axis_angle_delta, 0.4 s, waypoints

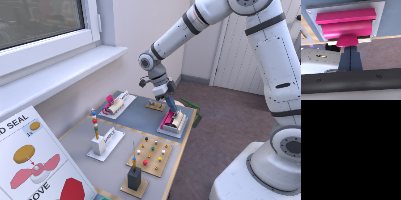R 447 74 84, -46 -22 -86, 44 -90 0, 0. Base. Camera 44 574 517, 63 -57 -53, -66 -75 3

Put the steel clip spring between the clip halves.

position: 0.1 0.0 -0.2; gripper: 1.2
base: 0.0 0.0 0.0
